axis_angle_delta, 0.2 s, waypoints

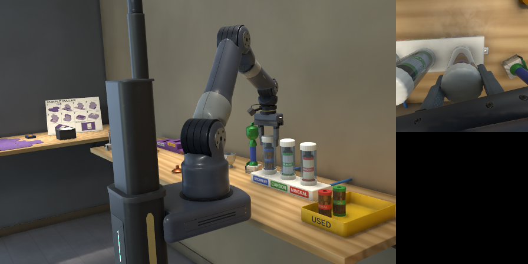R 519 238 166, 0 0 -100, -25 97 0, 56. Base. Camera -588 -1045 503, 51 84 -16, 85 -52 -5

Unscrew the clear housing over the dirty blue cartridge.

position: 0.0 0.0 0.0; rotation: -0.02 0.02 -1.00 2.5; gripper: 6.7
base: 0.0 0.0 0.0
